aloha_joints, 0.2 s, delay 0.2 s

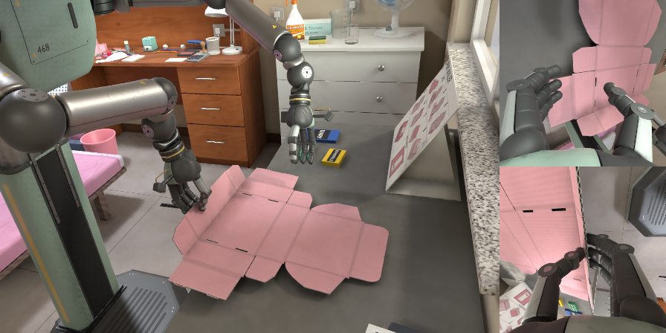R joints 71 24 -97 106 -74 -35 -9, 471 -52 858, 25 5 -97, -97 6 -24, 0, tips 0 -4 144, 23 10 147, 0 12 146, -23 13 146. L joints 87 33 -126 64 -30 33 -137, 658 204 873, 7 -50 -86, -7 -87 50, 66, tips 0 43 144, 23 -41 147, 0 -41 146, -23 -41 147. Torso joints 813. Base. Camera 936 -778 1439, -35 80 -49, 93 35 -10
[1.523, 0.579, -2.192, 1.112, -0.521, 0.584, -2.392, 0.53, 0.000, 0.043, 0.144, 0.023, -0.041, 0.147, 0.000, -0.041, 0.146, -0.023, -0.041, 0.147, 1.232, 0.419, -1.697, 1.843, -1.285, -0.609, -0.158, 0.00, 0.000, -0.004, 0.144, 0.023, 0.010, 0.147, 0.000, 0.012, 0.146, -0.023, 0.013, 0.146, 0.813, 0.000, 0.000, 0.000]

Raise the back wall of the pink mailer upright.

[1.411, 0.532, -2.158, 0.949, -0.437, 0.700, -2.410, 0.52, 0.000, 0.043, 0.145, 0.023, -0.041, 0.146, 0.000, -0.040, 0.146, -0.023, -0.042, 0.147, 1.332, 0.404, -1.780, 1.933, -1.288, -0.558, -0.029, 0.00, 0.000, 0.016, 0.132, 0.023, 0.000, 0.142, 0.000, 0.002, 0.142, -0.023, 0.003, 0.142, 0.812, 0.000, 0.000, 0.000]
